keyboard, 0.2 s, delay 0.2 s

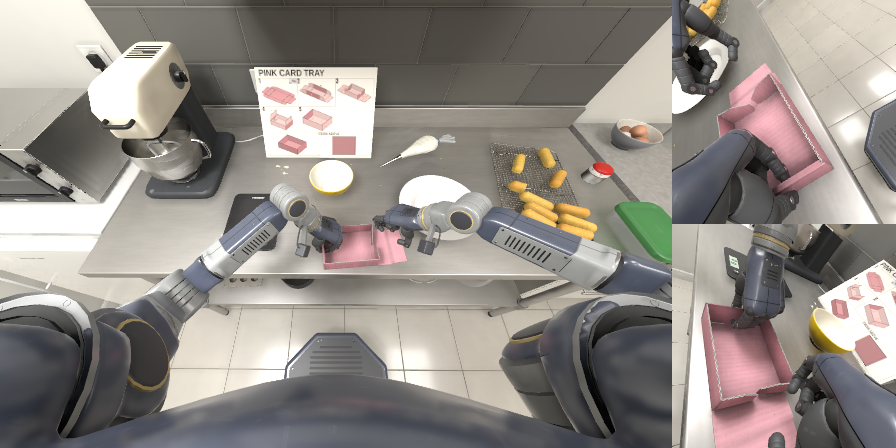R 154 576 316, -6 100 -2, -78 -4 63, 28, tips 16 16 109, 16 75 107, 6 43 74, -10 40 65, -21 39 59. L -36 625 300, -22 98 -3, -97 -22 -12, 0, tips 17 -37 122, 19 -52 121, 7 -45 63, -10 -43 56, -22 -41 51. Base. Head 0 58. Camera 641, 0 85 53, 100 0 0

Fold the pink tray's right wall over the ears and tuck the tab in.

R> d14 f5 i1 q16 x1 thumb -1 -8 2 index -2 7 2 middle 0 0 2 ring 0 0 3 little 0 0 2
